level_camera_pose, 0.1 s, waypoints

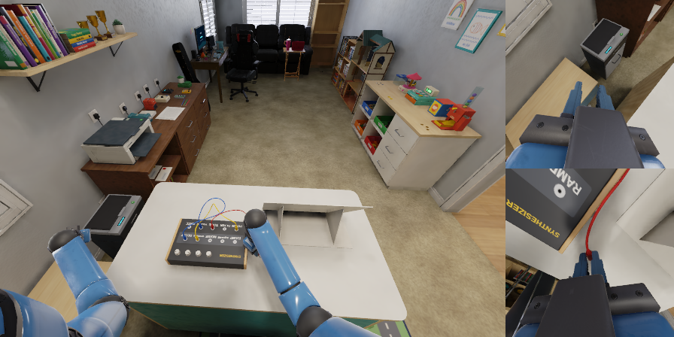R 17 794 354, 4 100 -2, 69 -1 73, 11. L -719 757 399, -53 71 46, 83 32 46, 30. Base. Camera 887, 0 68 73, 100 0 0
R504699339504600498569499573011 L320689350447571546583532546030 B500500500

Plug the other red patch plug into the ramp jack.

R501695340491599508568500574000
